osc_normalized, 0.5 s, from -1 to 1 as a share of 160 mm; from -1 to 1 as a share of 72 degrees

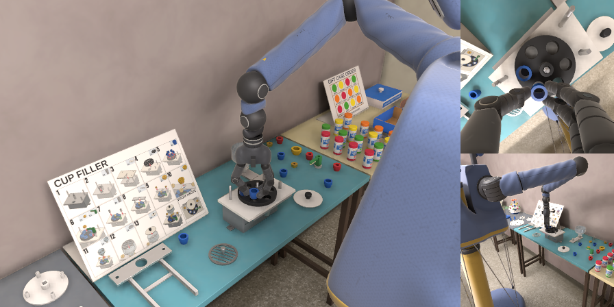R 619 -108 159, 0 -2 -100, -72 -69 1, 21, tips 0 -22 177, 15 23 178, -15 21 178. Base. Camera -128 696 961, 62 -59 -52, -69 -72 -1

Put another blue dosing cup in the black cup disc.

[-0.003, 0.007, -0.066, -0.004, 0.006, 0.007, 0.93, 0.000, 0.000, 0.000, 0.000, 0.000, 0.000, 0.000, 0.000, 0.000, 0.000, 0.000, 0.000]
